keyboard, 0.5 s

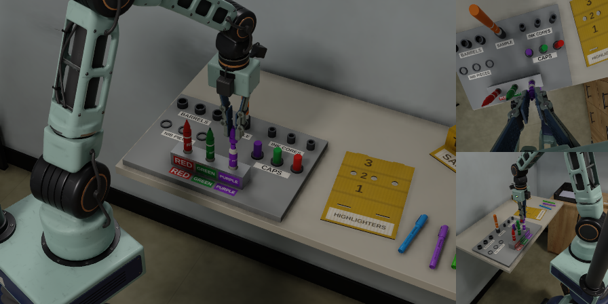R 19 1095 1275, 1 100 1, 90 -1 -45, 14. Base. Camera 1270, 0 67 74, 100 0 0

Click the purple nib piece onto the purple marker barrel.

> d1 f8 w1 x8
